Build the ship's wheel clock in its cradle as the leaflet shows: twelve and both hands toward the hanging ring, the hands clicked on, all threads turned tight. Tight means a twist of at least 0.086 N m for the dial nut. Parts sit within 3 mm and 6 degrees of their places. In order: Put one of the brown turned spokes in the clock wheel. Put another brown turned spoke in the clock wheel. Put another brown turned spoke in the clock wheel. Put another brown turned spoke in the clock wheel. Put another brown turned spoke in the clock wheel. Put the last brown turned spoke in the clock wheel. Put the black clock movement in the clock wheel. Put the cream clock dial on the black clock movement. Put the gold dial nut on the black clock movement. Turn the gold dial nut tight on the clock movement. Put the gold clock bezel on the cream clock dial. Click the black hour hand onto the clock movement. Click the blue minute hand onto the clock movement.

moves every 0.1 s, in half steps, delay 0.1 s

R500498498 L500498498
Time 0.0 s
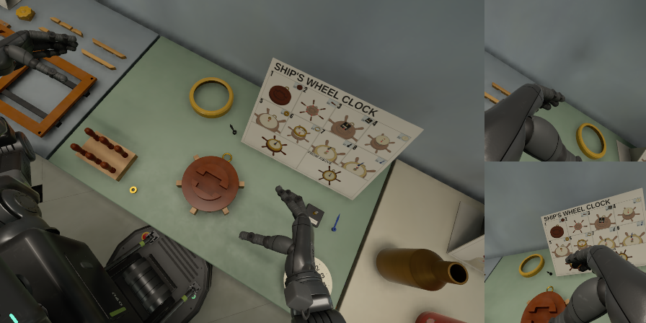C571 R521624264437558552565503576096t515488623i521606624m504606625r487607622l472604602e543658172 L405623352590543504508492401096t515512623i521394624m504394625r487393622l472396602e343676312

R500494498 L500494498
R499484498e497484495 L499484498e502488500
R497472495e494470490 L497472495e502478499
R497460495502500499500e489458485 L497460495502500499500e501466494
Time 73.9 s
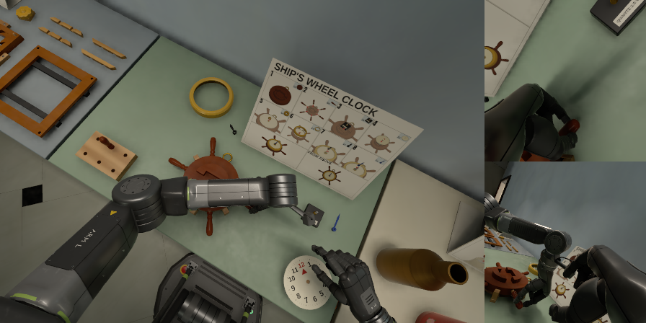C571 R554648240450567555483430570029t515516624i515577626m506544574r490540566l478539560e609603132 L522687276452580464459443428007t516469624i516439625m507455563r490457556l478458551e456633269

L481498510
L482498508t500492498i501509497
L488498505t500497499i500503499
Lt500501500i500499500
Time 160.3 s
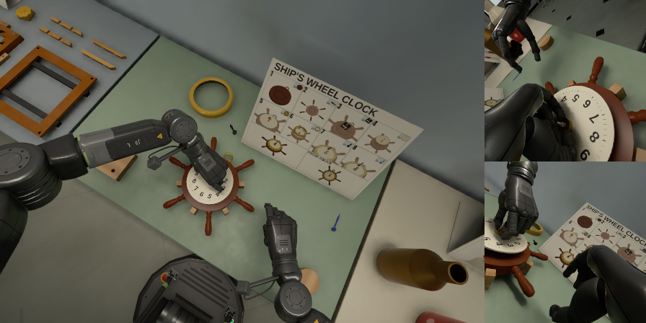C571 R529673267491587548502452587030t514516625i515577625m506543574r490540566l478539559e581616164 L489682294500600501451500587007t517469606i518438607m507456570r490460563l479460556e421610276

L501498496500612500500m500500497l500500498
L499500496500612502500t503479488m500500497r500500497l500500498
L499500496501612502500
L499500496502614500500m500500497r500499497l500499498
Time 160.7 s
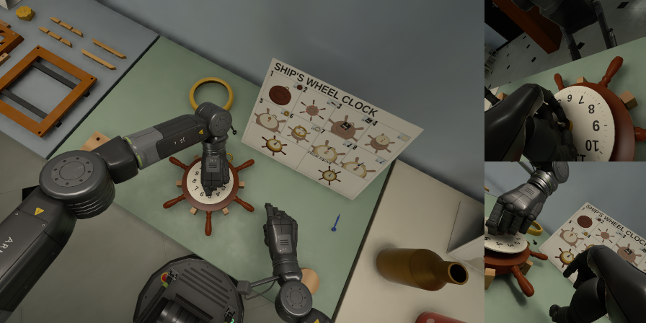C571 R530673266490587548502452587030t514516625i515577625m506543574r490540566l478539559e581616164 L489682294501600500530500595007t517469606i518438608m507456567r490460559l479460554e447608269

L497498495502612500500
L497498495501604502500m500500497r500499498l500499498
L497500497500568502500
L499500498500526502500
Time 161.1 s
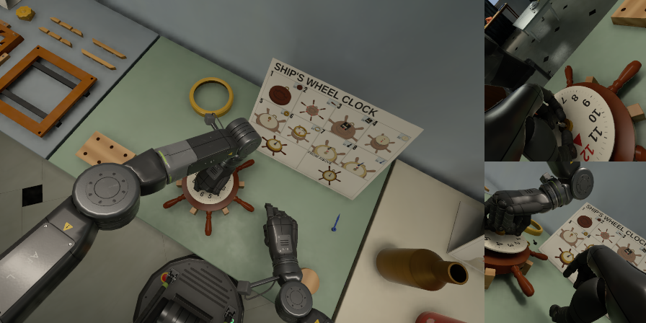C571 R530673266490587548502452587030t514516625i515577625m506543574r490540566l478539559e581616164 L489682294500600500582500557007t517469607i518438608m507456564r490459557l478459552e452606267

Lm500499499r499499499l500499499
hold
L499500498500506500500
L499500498500534500500
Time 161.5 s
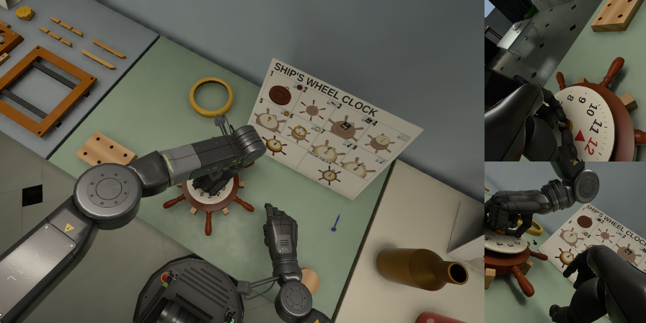C571 R530673266490587548502452587030t514516625i515577625m506543574r490540566l478539559e581616164 L489682294500600500585500553007t517469607i518438608m507455562r490458556l478458551e453606267

L497500497500558498500
L497500497500546500500
L499500498500518500500
hold
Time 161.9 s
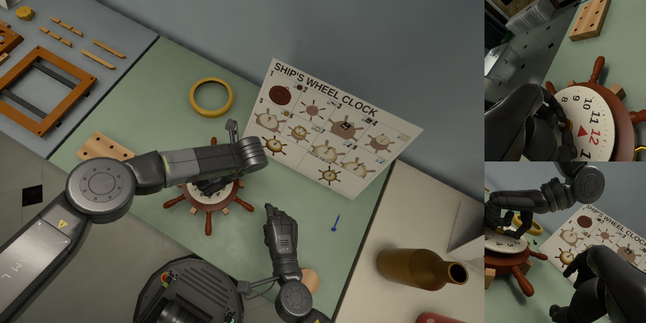C571 R530673266490587548502452587030t514516625i515577625m506543574r490540566l478539559e581616164 L489682294500600500597500526007t517469607i518438608m507455562r490458556l478458551e450604269

hold
L499500498500534500500
L497500497500562500500
L497500497500548500500
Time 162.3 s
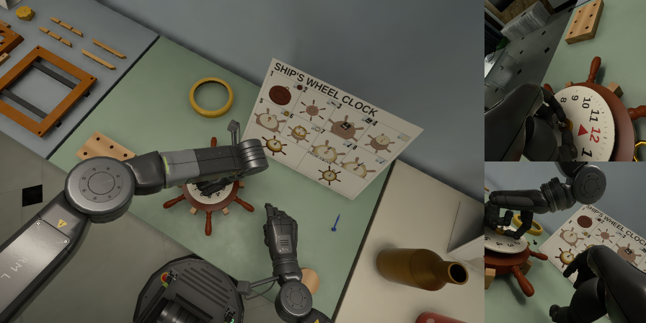C571 R530673266490587548502452587030t514516625i515577625m506543574r490540566l478539559e581616164 L489682293500600500600500504007t518469607i518438608m507455562r490458556l478458551e448602270

L499500498
hold
L500500498500502500500
L500500498500508500500
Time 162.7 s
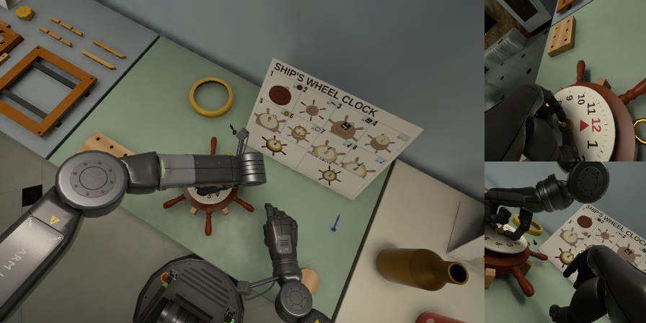C571 R530673266490587548502452587030t514516625i515577625m506543574r490540566l478539559e581616164 L489682293500600500600500496008t519469607i518438608m507455562r490458556l478458551e448601271

L499500498500534500500
L498500500500558498500
L499500498500546498500
L499500498500520500500
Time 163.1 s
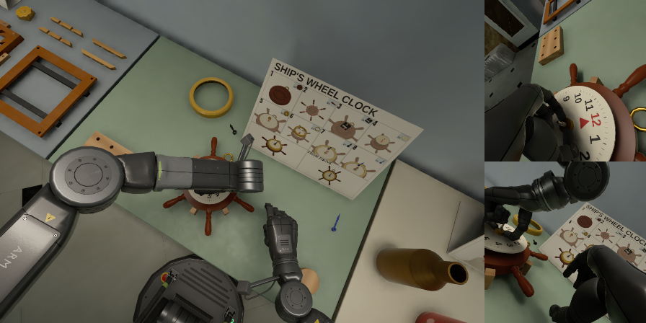C571 R530673266490587548502451587030t514516625i515577625m506543574r490540566l478539559e581616164 L489682293500600500595499470008t520469607i518438608m507455562r490458556l478458551e444598273

hold
hold
L500500500502534500500
L498500500502562499500i505522484r500499500
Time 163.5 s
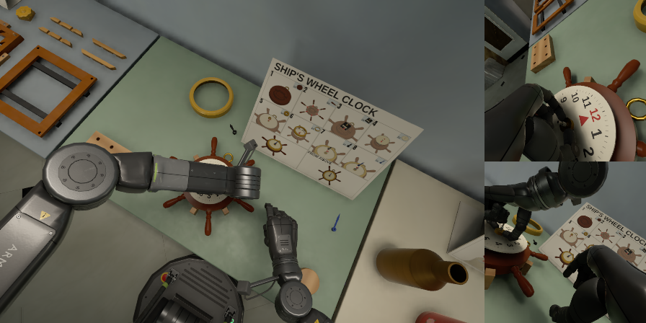C571 R530673266490587548502452587030t514516625i515577625m506543574r490540566l478539559e581616164 L488682293500600499594500465008t521469607i518438608m507455562r490458556l478458551e444597274

L498500500500550498500
hold
hold
L502500500500534500500
